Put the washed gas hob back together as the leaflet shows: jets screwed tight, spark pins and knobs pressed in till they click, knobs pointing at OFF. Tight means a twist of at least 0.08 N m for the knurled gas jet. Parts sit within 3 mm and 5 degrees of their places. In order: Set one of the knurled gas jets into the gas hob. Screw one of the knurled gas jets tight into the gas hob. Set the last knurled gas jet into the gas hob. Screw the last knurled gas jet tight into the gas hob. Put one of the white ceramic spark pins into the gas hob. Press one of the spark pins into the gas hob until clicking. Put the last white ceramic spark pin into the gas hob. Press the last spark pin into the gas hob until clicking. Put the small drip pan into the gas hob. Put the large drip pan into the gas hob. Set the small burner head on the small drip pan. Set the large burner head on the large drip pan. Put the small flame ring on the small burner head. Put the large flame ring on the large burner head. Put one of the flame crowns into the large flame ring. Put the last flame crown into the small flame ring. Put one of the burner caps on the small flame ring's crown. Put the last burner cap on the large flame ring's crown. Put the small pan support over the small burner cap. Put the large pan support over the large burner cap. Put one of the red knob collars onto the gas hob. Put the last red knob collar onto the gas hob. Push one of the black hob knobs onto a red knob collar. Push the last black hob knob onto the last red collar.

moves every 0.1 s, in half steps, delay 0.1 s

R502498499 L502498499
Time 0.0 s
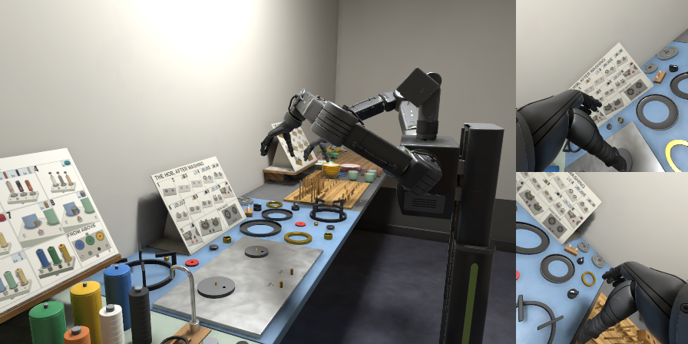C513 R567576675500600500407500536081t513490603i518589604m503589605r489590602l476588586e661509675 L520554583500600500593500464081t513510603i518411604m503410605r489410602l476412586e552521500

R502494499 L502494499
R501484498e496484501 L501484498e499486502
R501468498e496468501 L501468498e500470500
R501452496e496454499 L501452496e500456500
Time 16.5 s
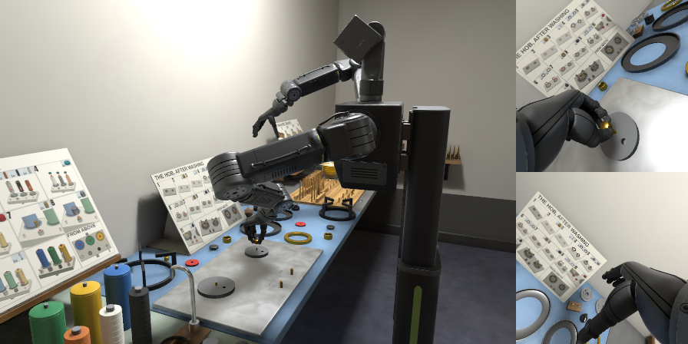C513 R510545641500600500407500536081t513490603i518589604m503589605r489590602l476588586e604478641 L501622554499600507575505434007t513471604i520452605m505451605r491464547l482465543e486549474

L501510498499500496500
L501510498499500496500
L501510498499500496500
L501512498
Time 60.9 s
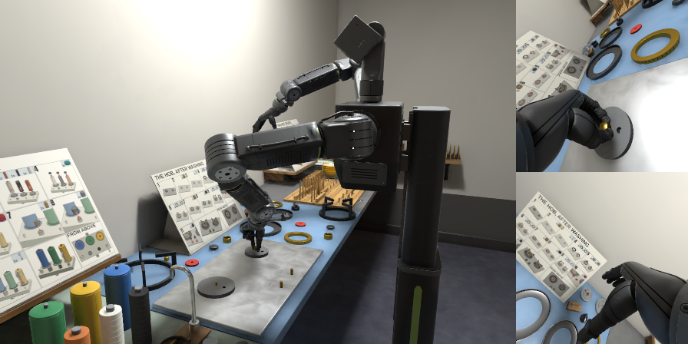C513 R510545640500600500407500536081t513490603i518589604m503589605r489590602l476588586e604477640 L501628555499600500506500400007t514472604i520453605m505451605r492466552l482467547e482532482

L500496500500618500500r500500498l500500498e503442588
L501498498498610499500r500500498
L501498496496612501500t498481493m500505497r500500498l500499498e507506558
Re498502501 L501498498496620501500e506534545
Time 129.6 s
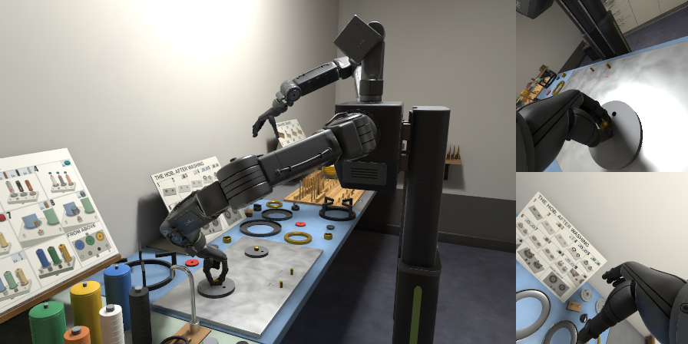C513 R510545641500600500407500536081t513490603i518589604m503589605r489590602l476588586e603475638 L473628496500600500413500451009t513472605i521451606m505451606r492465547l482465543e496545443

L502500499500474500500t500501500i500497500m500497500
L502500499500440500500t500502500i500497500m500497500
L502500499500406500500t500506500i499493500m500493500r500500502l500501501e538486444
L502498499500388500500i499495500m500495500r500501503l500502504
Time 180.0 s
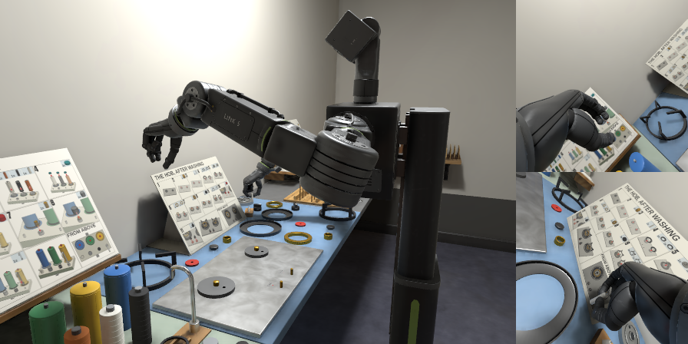C513 R496608629497600501406497467000t515530590i516546592m505537555r492535549l482535544e593565631 L449537460472594520576535445022t513478604i520444605m505444605r492466555l482467550e532527391

R520494366498464501500
R520498366498464501500
R518500366498464501500
R518504366498466501500
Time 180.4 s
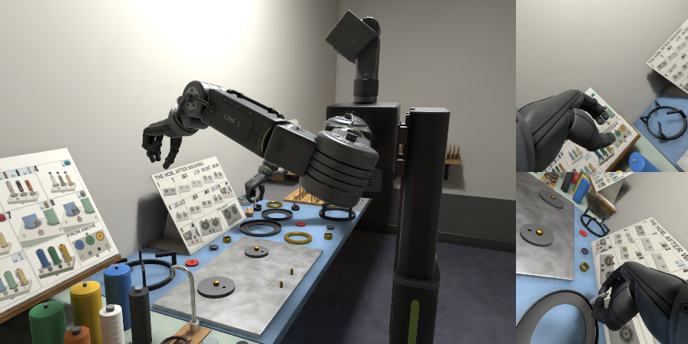C513 R499607609496600500414496450000t515530590i516546592m505537555r492535549l482535544e593567630 L449537460472594520576535445022t513478604i520444605m505444605r492466555l482467550e532527391

R518508366498466501500
R518512366497466503500
R519514368497464503500
R519514368497464503500
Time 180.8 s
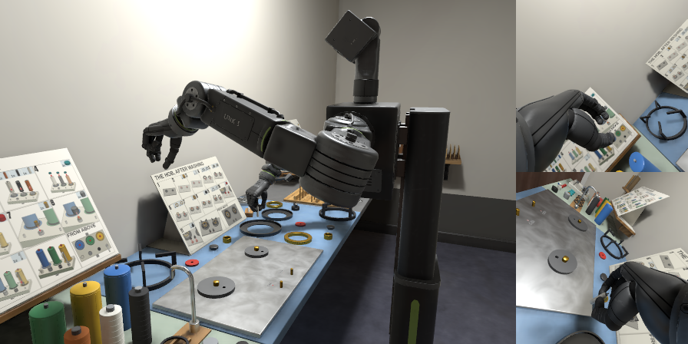C513 R502609582495600498428495431000t515530590i516546592m505537555r492535549l482535544e588575625 L449537460472594520576535445022t513478604i520444605m505444605r492466555l482467550e532527391

R519516370498466501500
R516522378498468501500
R514534394498470501500t501504499i501495497
R512548426498480501500
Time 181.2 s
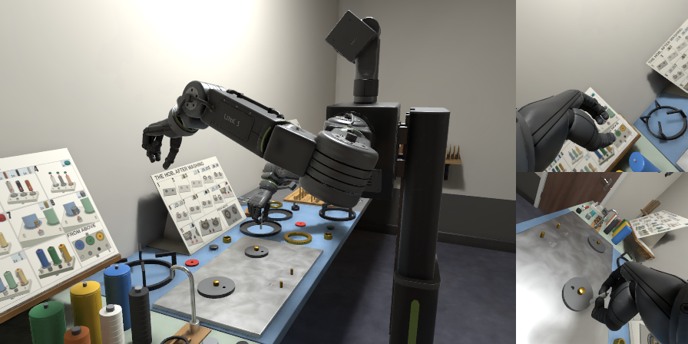C513 R504612562495600496442494419000t515530590i516546592m505537555r492535549l482535544e582581619 L449537460472594520576535445022t513478604i520444605m505444605r492466555l482467550e532527391

R507556460
R504542485
R505522497
hold
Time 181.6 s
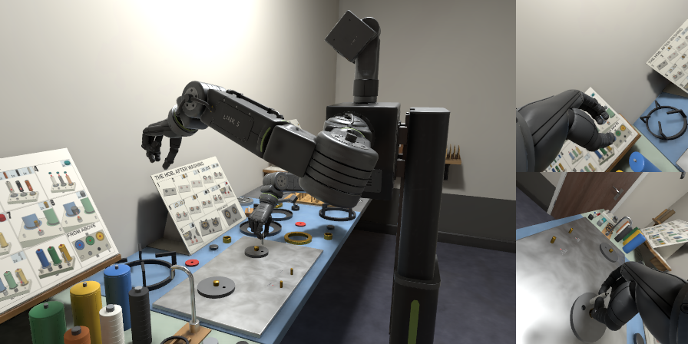C513 R505621551495600495449493414000t515529591i516546592m505537555r492535549l482535544e580586614 L449537460472594520576535445022t513478604i520444605m505444605r492466555l482467550e532527391

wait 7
R501500502
hold
hold
hold
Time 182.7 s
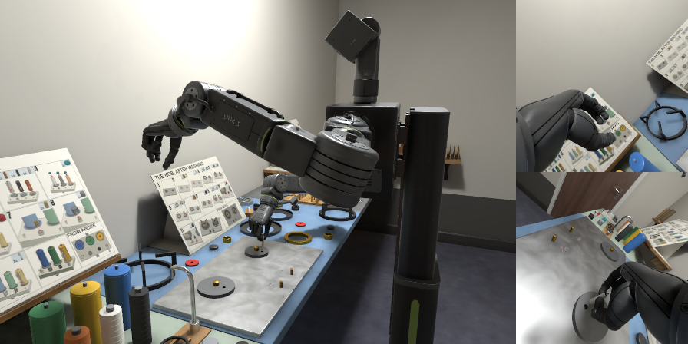C513 R505621552494600495449493414000t515529591i516546592m505537555r492535549l482535544e581586614 L449537460472594520576535445022t513478604i520444605m505444605r492466555l482467550e532527391

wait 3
R502502501
R502506501
R502510501502500501500
R501510502
R501512502
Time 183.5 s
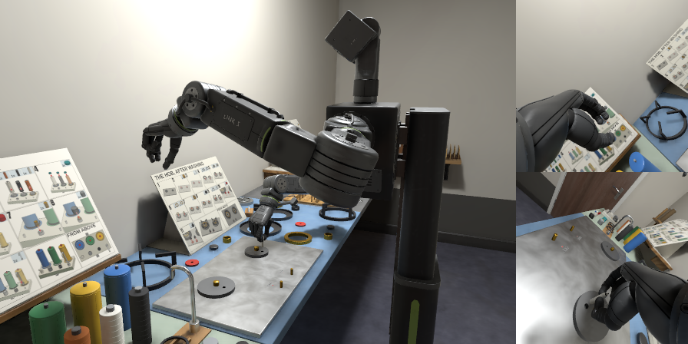C513 R505622552494600495449493414000t515529591i516546592m505537555r492535549l482535544e581586613 L449537460472594520576535445022t513478604i520444605m505444605r492466555l482467550e532527391

R501512502
R501512502
R501510502
R501510502
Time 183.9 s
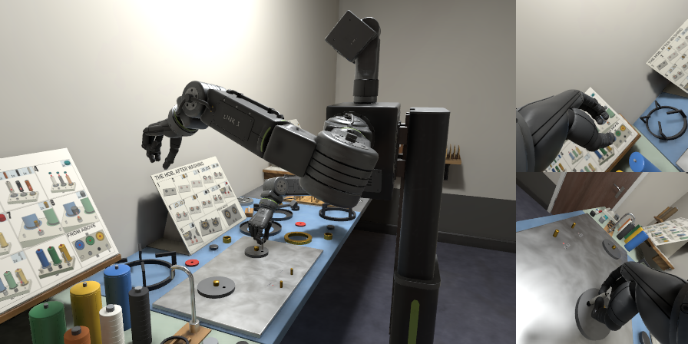C513 R505625552494600495449493414000t515529591i516546592m505537555r492535549l482535544e581586613 L449537460472594520576535445022t513478604i520444605m505444605r492466555l482467550e532527391

R502508501
R502508501
R502506501
R502506501
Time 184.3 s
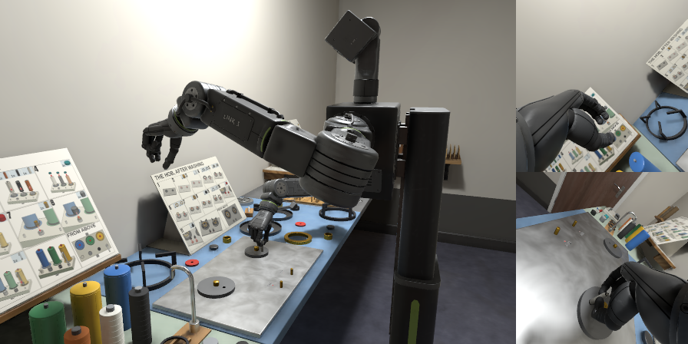C513 R505626552494600495449493414000t515529591i516546592m505537555r492535549l482535544e581587613 L449537460472594520576535445022t513478604i520444605m505444605r492466555l482467550e532527391

R502506501
R502506501
hold
R502498501
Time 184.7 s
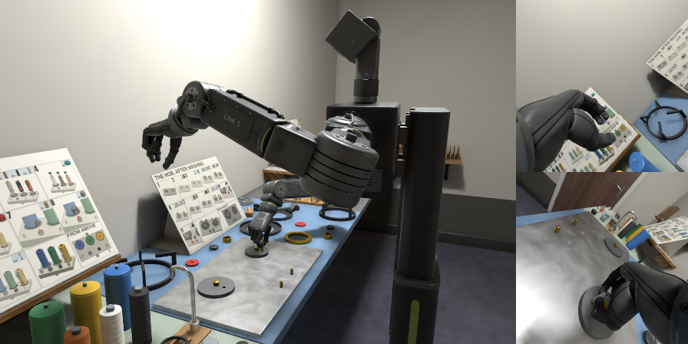C513 R505627552494600495449493414000t515529591i516545592m505537555r492535549l482535544e581587612 L449537460472594520576535445022t513478604i520444605m505444605r492466555l482467550e532527391

hold
hold
hold
hold
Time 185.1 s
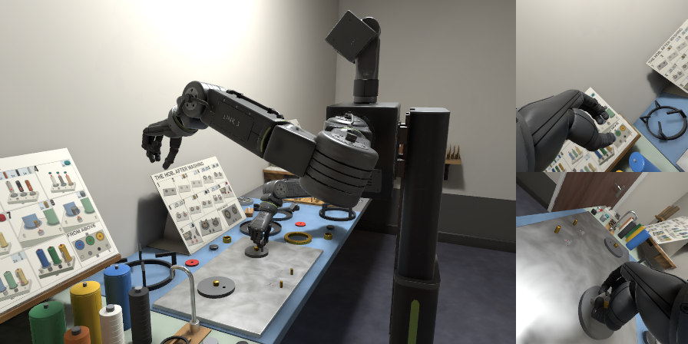C513 R505627552494600496449493414000t515529591i516545592m505537555r492535549l482535544e581587612 L449537460472594520576535445022t513478604i520444605m505444605r492466555l482467550e532527391

hold
R504500501
R504502501
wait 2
R502502501t500502499i500497498
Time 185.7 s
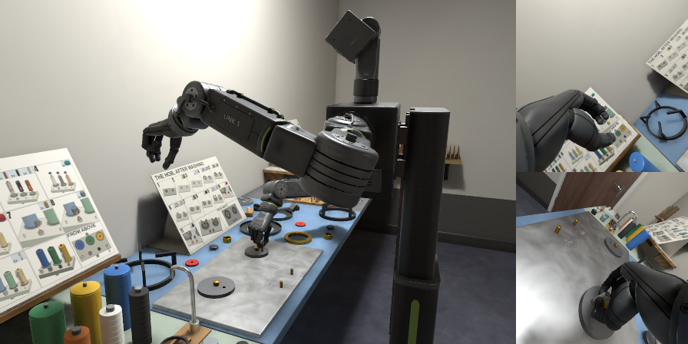C513 R505627552494600495449493414000t515529591i516545592m505537555r492535549l482535544e581587613 L449537460472594520576535445022t513478604i520444605m505444605r492466555l482467550e532527391

Rt500501500i500499500
Rt500499500i500501500
Rt500498500i500502500
Rt500497500i500503500
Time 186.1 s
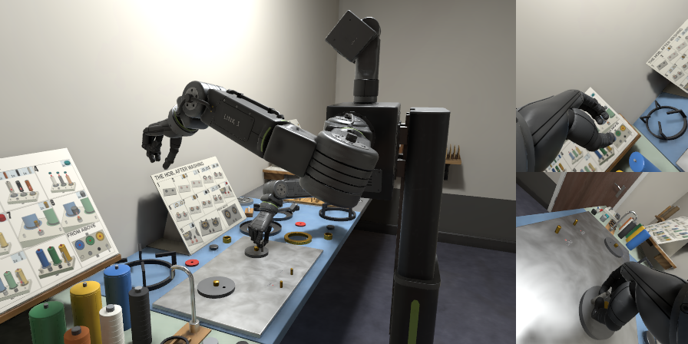C513 R505627552494600496449493414001t515528591i516546592m505537555r492535549l482535544e581587612 L449537460472594520576535445022t513478604i520444605m505444605r492466555l482467550e532527391

Rt500497500i500503500
Rt500496500i500505500m500500501r500500501l500500501
Rt500499500i499504500m500499504r500500502l500498502
Rm500500505r500500503l500498503
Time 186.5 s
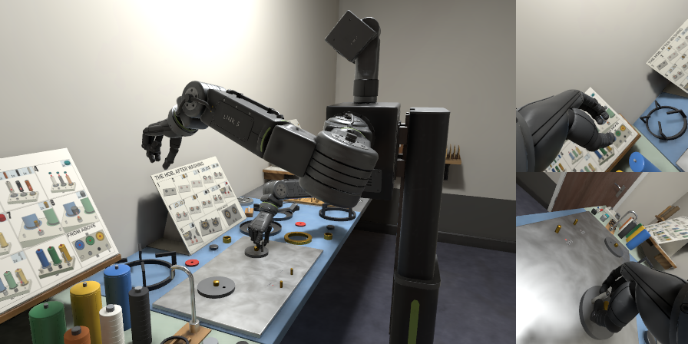C513 R505628552494600496449493414007t514525591i516551592m505537556r492535549l482535545e581587612 L449537460472594520576535445022t513478604i520444605m505444605r492466555l482467550e532527391

Rm500500505r500500503l500499502
Rt500501500
Rm500500502r500500502l500500501
Rl500500501
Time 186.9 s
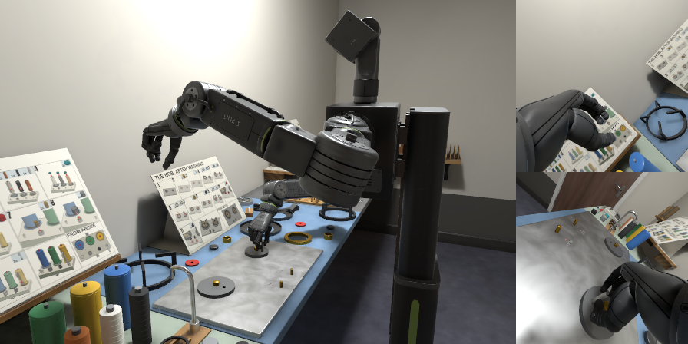C513 R505628552494600496449493414006t514526591i515553592m505537561r492535553l482533547e581587612 L449537460472594520576535445022t513478604i520444605m505444605r492466555l482467550e532527391

Rm500500501l500500501
R502492501r500500501l500500501
R502478501l500500501
R503464503r500499501l500500501
R507462506l500500501
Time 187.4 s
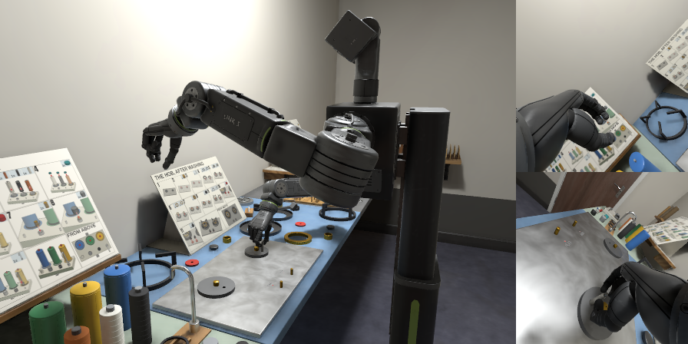C513 R505625552494600496449493414006t514526591i515553592m505537562r492535554l482533549e581586613 L449537460472594520576535445022t513478604i520444605m505444605r492466555l482467550e532527391

R509470511
R514484516r500500501l501500501
R514492518
hold
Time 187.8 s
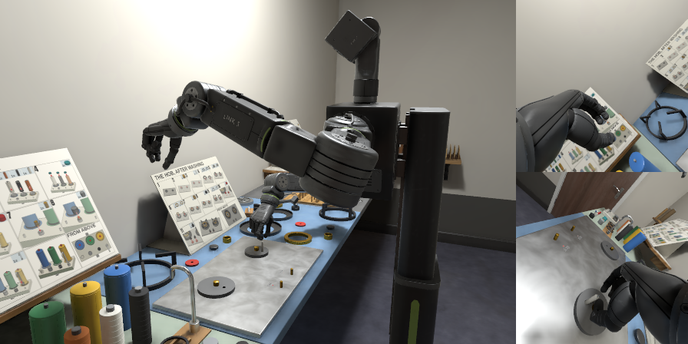C513 R507621554494600496449493414006t514526591i515553592m505537562r492534555l482533550e582584616 L449537460472594520576535445022t513478604i520444605m505444605r492466555l482467550e532527391

hold
hold
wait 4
R502502501
R501506502
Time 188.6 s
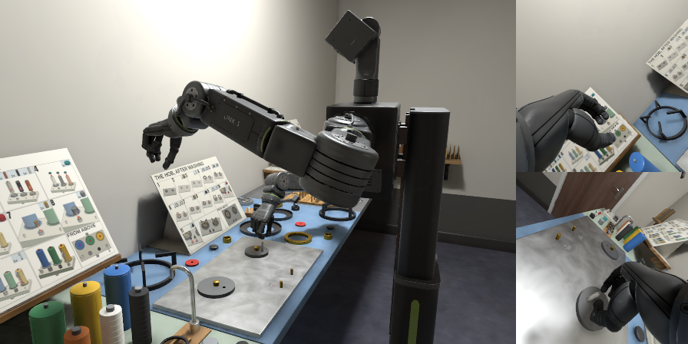C513 R507621555494600496449493414006t514526591i515553592m505537562r492534556l483533550e583584616 L449537460472594520576535445022t513478604i520444605m505444605r492466555l482467550e532527391

R501510502
R501510502
R501510502
R501512502
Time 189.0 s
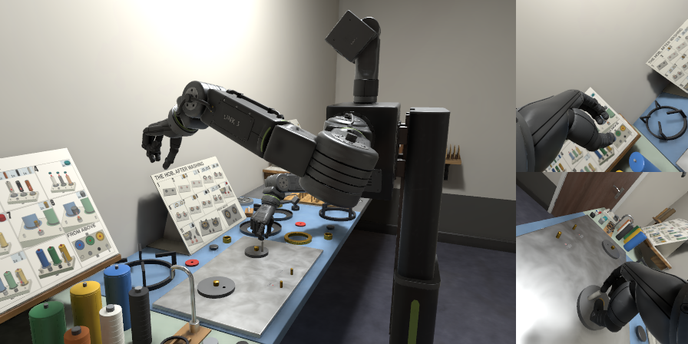C513 R507622555494600495449493414006t514526591i515552591m505537562r492534556l483533550e583584616 L449537460472594520576535445022t513478604i520444605m505444605r492466555l482467550e532527391

R501514502
R501514502i499502502
R501514502
R501516502i499504503
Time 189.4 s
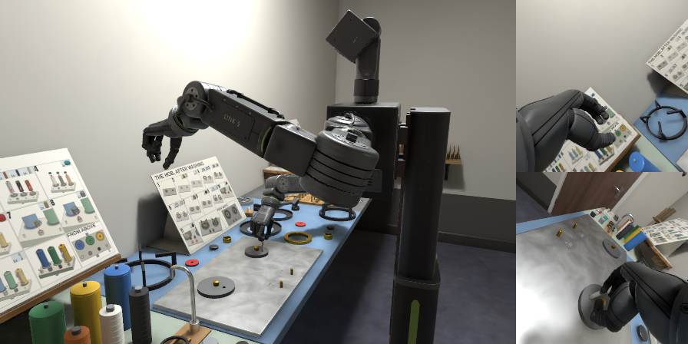C513 R507624555494600495449493414005t514526591i515550589m505537562r492534556l483533550e583584616 L449537460472594520576535445022t513478604i520444605m505444605r492466555l482467550e532527391

Ri499505504
Ri499505504
R504508501i498506505
Ri498506505
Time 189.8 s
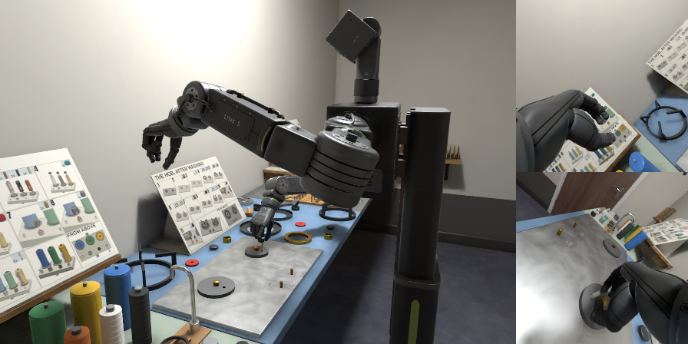C513 R507624555494600495449493414005t514526591i515551589m505537562r492534556l483533550e583585615 L449537460472594520576535445022t513478604i520444605m505444605r492466555l482467550e532527391

Ri498507506
hold
hold
Ri498507505
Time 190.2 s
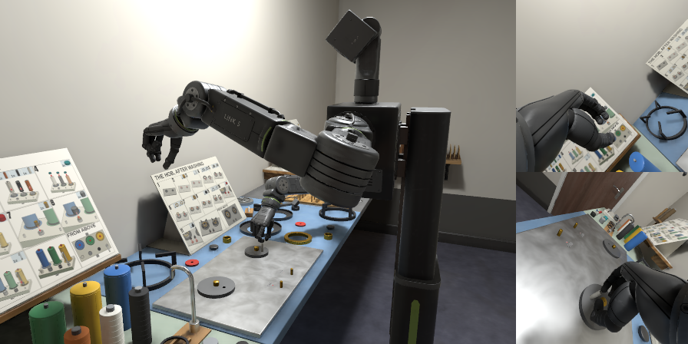C513 R507624555494600495449492414006t514526591i515552591m505537562r492534556l483533550e583585615 L449537460472594520576535445022t513478604i520444605m505444605r492466555l482467550e532527391

Ri498507505
hold
Ri498506505
hold
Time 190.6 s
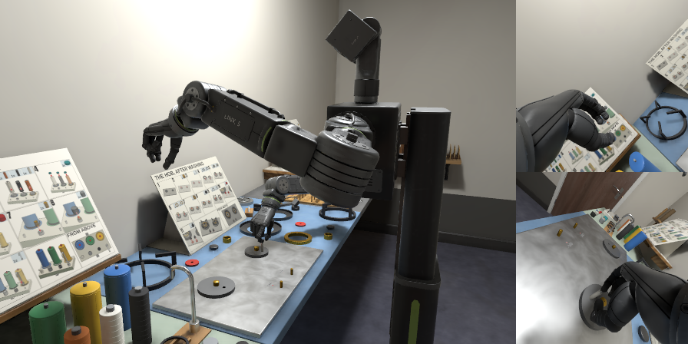C513 R507624555494600495449492414007t514526591i515554591m505537562r492534556l483533550e583585615 L449537460472594520576535445022t513478604i520444605m505444605r492466555l482467550e532527391

R501510504i498505505
R500490506
R501464513t500498500i498507505
R497452532502510499500i499507503
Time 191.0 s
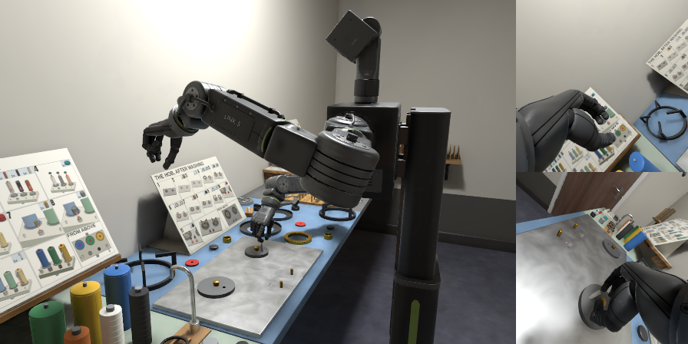C513 R507622556494600495449493414009t514526591i513558596m505537562r492534556l483533550e583584616 L449537460472594520576535445022t513478604i520444605m505444605r492466555l482467550e532527391

R493454558502522499500t500498500i500500499
R489468586501534498500i501496496
R488478605501542498500i501495496
R486482614501544498500
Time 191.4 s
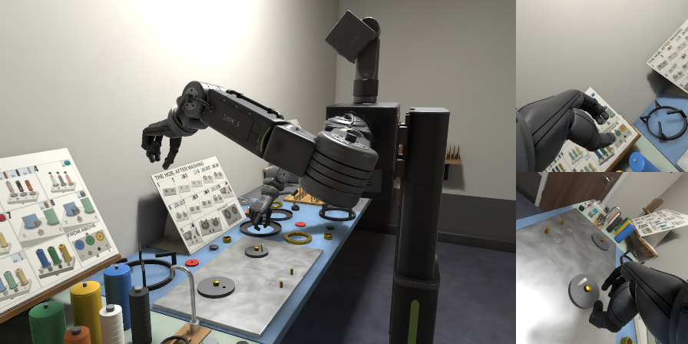C513 R505615569495600497435494425010t514524591i514557593m505537562r492534556l483533550e587578622 L449537460472594520576535445022t513478604i520444605m505444605r492466555l482467550e532527391

R485482616502544499500
R483484618502544499500
R483486616502546499500
R483488616502546499500
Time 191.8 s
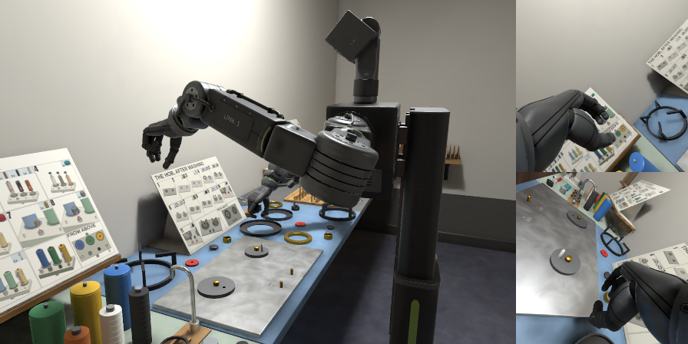C513 R502612590496600499416496445010t515524591i514556592m505537562r492534556l483533550e593572627 L449537460472594520576535445022t513478604i520444605m505444605r492466555l482467550e532527391

R485492616502544499500
R485496618502544499500
R485498618501544498500
R485502616501546498500
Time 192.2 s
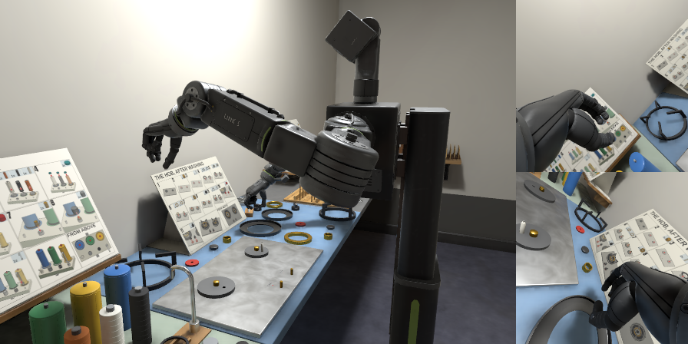C513 R498611611497600500405497470010t514524591i514556592m505537562r492534556l483533550e595568629 L449537460472594520576535445022t513478604i520444605m505444605r492466555l482467550e532527391

R483504616501546498500
R483508616501546498500
R485512616501544498500
R485514616502544499500
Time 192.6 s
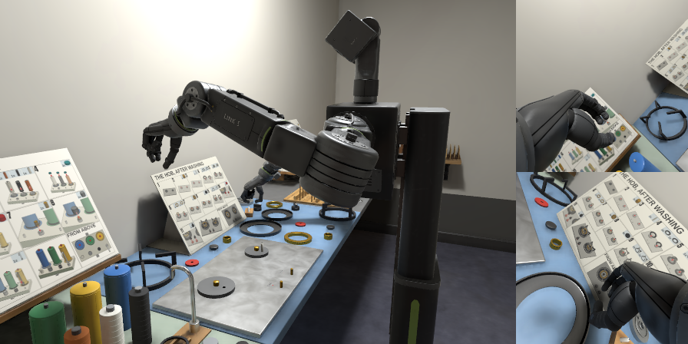C513 R496612629498600500400498495010t514524591i514556592m505537562r492534556l483533550e594567630 L449537460472594520576535445022t513478604i520444605m505444605r492466555l482467550e532527391

R483514616502544499500
R484514614502546499500
R485516610501544498500
R489524586501536498500
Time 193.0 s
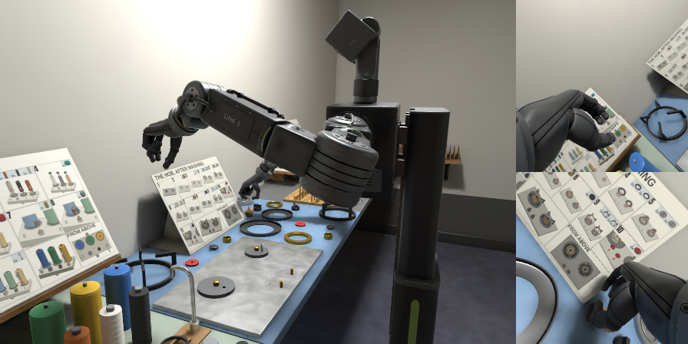C513 R493615650500600500402500522010t514524591i514556592m505537562r492534556l483533550e589568629 L449537460472594520576535445022t513478604i520444605m505444605r492466555l482467550e532527391

R493532558502522499500
R496528530502512499500
hold
hold
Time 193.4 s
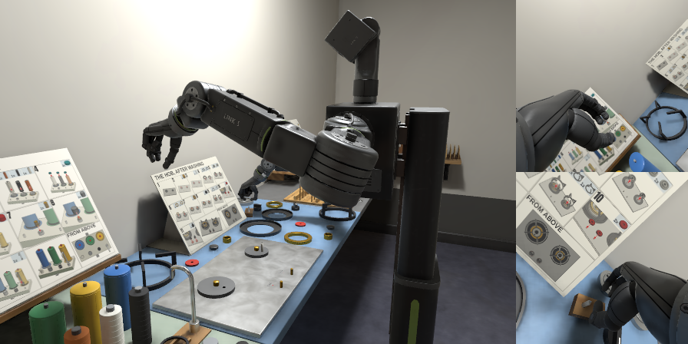C513 R491620661501600500407501535010t514524591i514556592m505537562r492534556l483533550e583570628 L449537460472594520576535445022t513478604i520444605m505444605r492466555l482467550e532527391

R501500498502500501500
hold
hold
hold
hold
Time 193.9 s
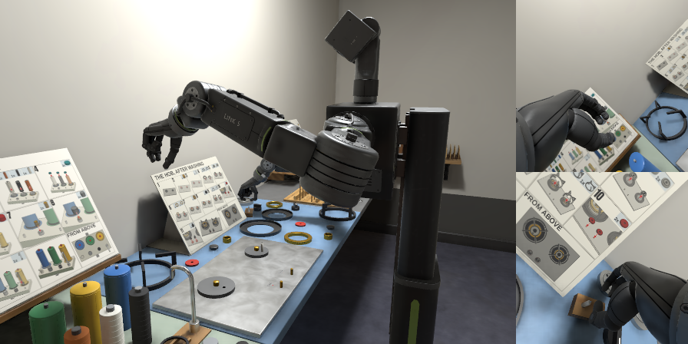C513 R491620661501600501407501536010t514524591i514556592m505537562r492534556l483533550e583571628 L449537460472594520576535445022t513478604i520444605m505444605r492466555l482467550e532527391

hold
hold
hold
R502498499
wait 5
R503520497499500502500
R505538495499500504500
R505550495
R504544499
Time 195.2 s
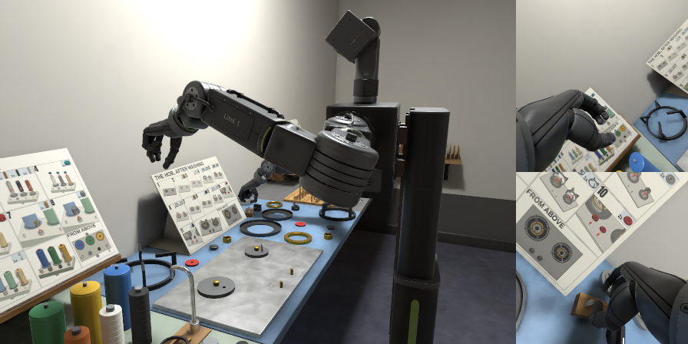C513 R491624660500600500407500535010t514524591i514556592m505537562r492534556l483533550e583572626 L449537460472594520576535445022t513478604i520444605m505444605r492466555l482467550e532527391

R502536499
R502524499
R502512501500500500500
R502504501
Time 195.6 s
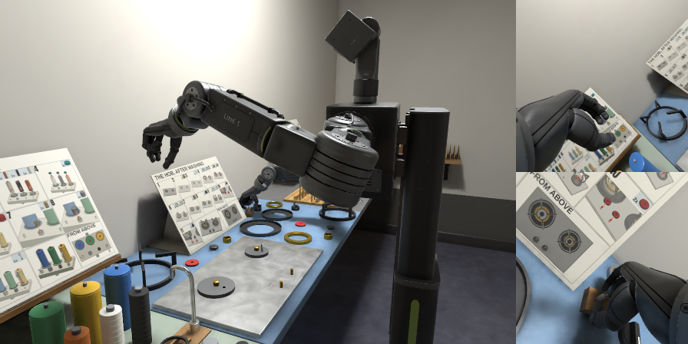C513 R492630660499600500407499535010t514524591i514556592m505537562r492534556l483533550e582574625 L449537460472594520576535445022t513478604i520444605m505444605r492466555l482467550e532527391

hold
hold
Rt500501500i500497500
Rt500503500i501495500
Ri501495500
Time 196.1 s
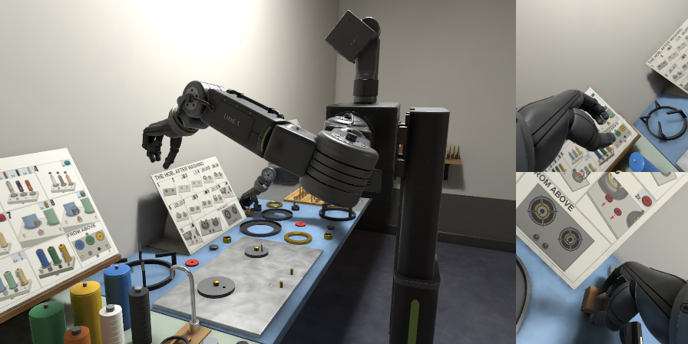C513 R492631660499600500406499535008t515525591i515554592m505537562r492534556l483533550e582574625 L449537460472594520576535445022t513478604i520444605m505444605r492466555l482467550e532527391

Rt500503500i501495500
Ri500495500
Rt500502500i500495500
Rt500502500i501495500
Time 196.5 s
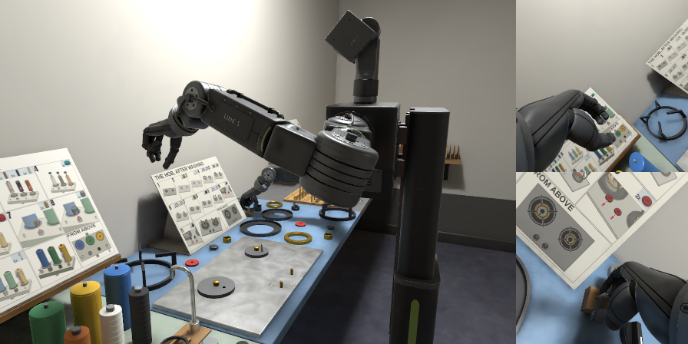C513 R492631660499600500406499535002t515528591i515548592m505537562r492534556l483533550e582574625 L449537460472594520576535445022t513478604i520444605m505444605r492466555l482467550e532527391

Rt500503500i501495499
Rt500500499i500499499
Rt500502498i500497498m500500499r500500499l500500499
Rt500503498m500500497r500500497l500500498
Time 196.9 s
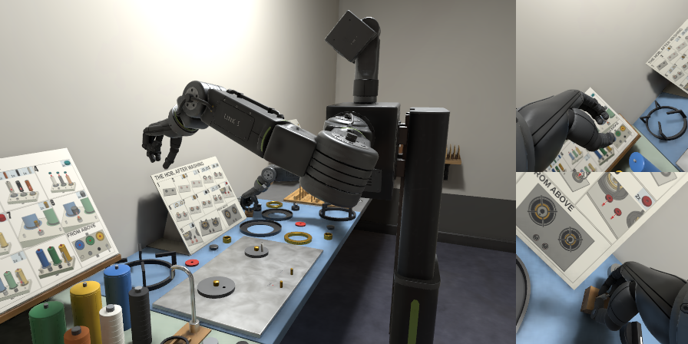C513 R492631660500600500406499535001t515528591i516546592m505537562r492534556l483533550e582574625 L449537460472594520576535445022t513478604i520444605m505444605r492466555l482467550e532527391

R502492499i501496498
R502482499t501504499m500500497l500500498
R502464501m500500497r500500498l500500498
R502452501r500500498
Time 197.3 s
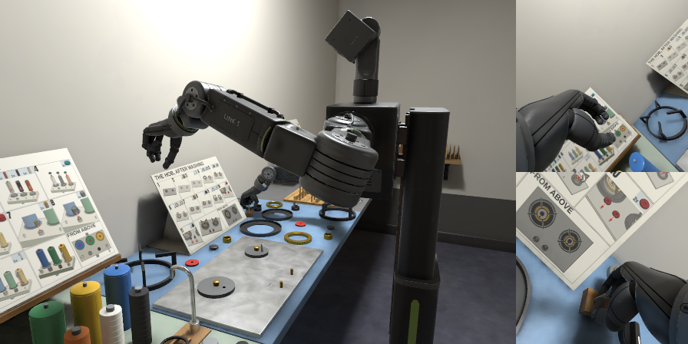C513 R492628660500600500406499535000t515529590i516545592m505537558r492534553l482533547e583573626 L449537460472594520576535445022t513478604i520444605m505444605r492466555l482467550e532527391

R502448501m500500498r499500498l500500498
R502452499m500500498r499500498l500501498
R502468501
R501484498
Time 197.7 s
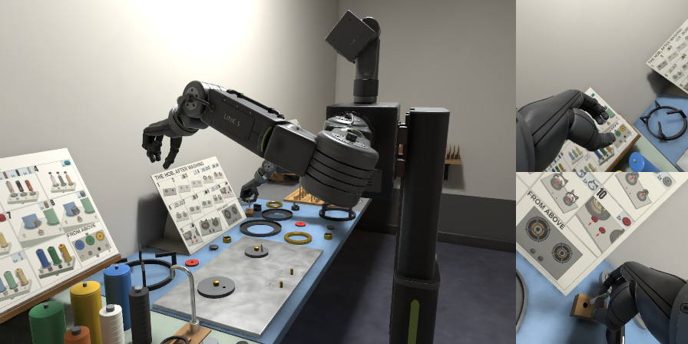C513 R492620660499600500407499535000t515529590i516545592m505537556r491534550l482534545e584571627 L449537460472594520576535445022t513478604i520444605m505444605r492466555l482467550e532527391

Rr500501499
hold
R502498501
R502494501
R502470499
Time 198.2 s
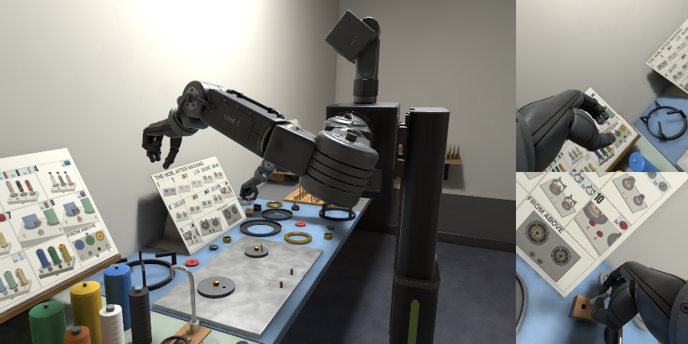C513 R492619660500600500406500535000t515529590i516545592m505537555r491535549l482534545e584571628 L449537460472594520576535445022t513478604i520444605m505444605r492466555l482467550e532527391

R501442490
R499424465500496500500
R497426435500490500500
R496444408500480500500
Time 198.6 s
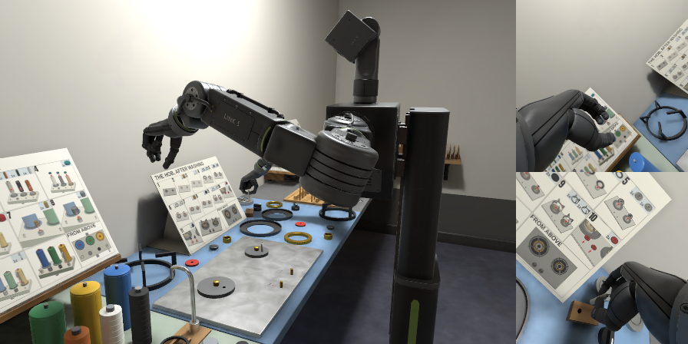C513 R491608655499600501406499533000t515529590i516545592m505537555r491535549l482534545e586567630 L449537460472594520576535445022t513478604i520444605m505444605r492466555l482467550e532527391

R494464386499472502500
R493480374499470502500
R492486367499470502500
R493488365500472500500
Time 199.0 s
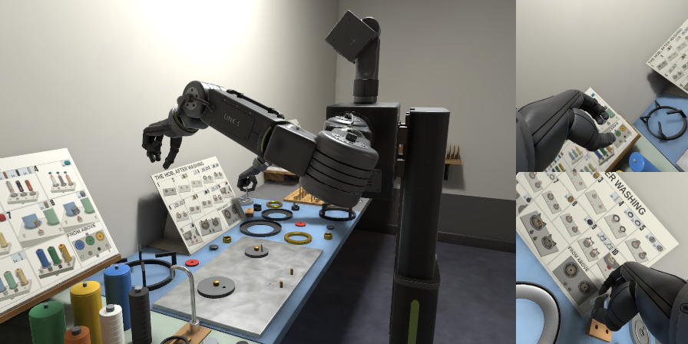C513 R490603634498600501402498517000t515529590i516545592m505537555r491535549l482534545e588568629 L449537460472594520576535445022t513478604i520444605m505444605r492466555l482467550e532527391

R493488365500472500500
R491488365499472502500
R491488365499470502500
R490490367499470502500
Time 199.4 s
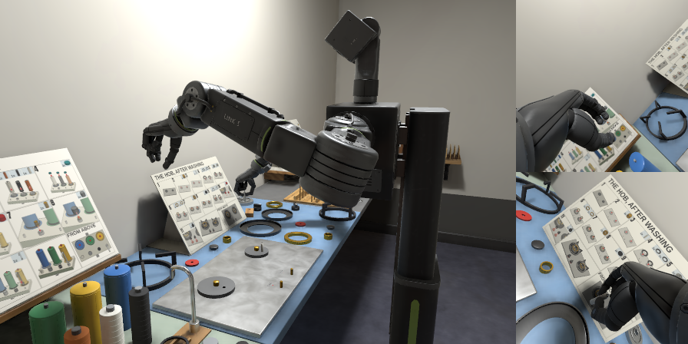C513 R488601610497600502400497500000t515529590i516545592m505537555r491535549l482534545e584573626 L449537460472594520576535445022t513478604i520444605m505444605r492466555l482467550e532527391

R492492367499470502500e455516482
R492494367499472502500e449502490
R492494367499472502500e442496493
R492496367499472502500e435494489
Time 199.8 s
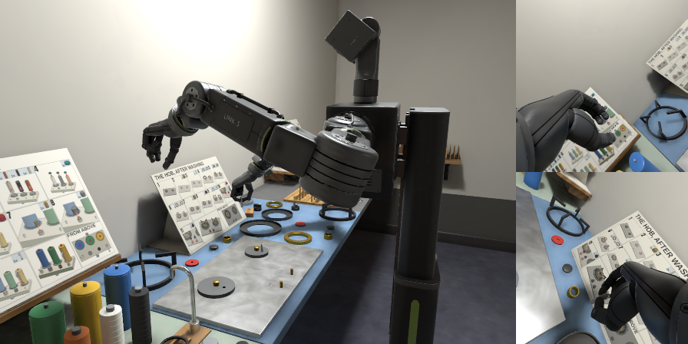C513 R486600586496600502402497483000t515529590i516545592m505537555r491535549l482534545e575574624 L449537460472594520576535445022t513478604i520444605m505444605r492466555l482467550e532527391

R492498367499472502500e428494483
R492500367499472502500e426496474
R492502367499472502500e425504463
R492504367499472502500e422502458
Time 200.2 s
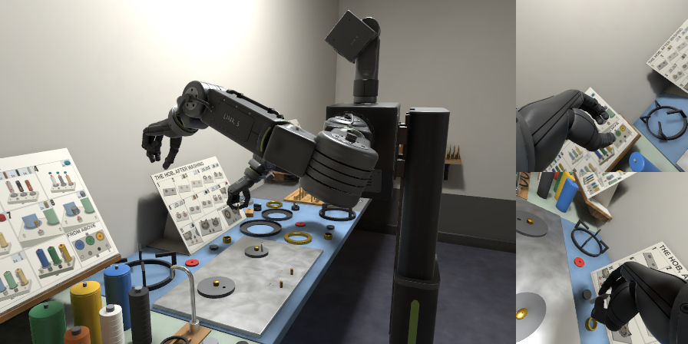C513 R484600566495600502405496468000t515529590i516545592m505537555r491535549l482534545e566574621 L449537460472594520576535445022t513478604i520444605m505444605r492466555l482467550e532527391

R492504367499472502500e422506450
R494506370499472502500e427510439
R494508370499472502500e433516428
R492508369499472504500
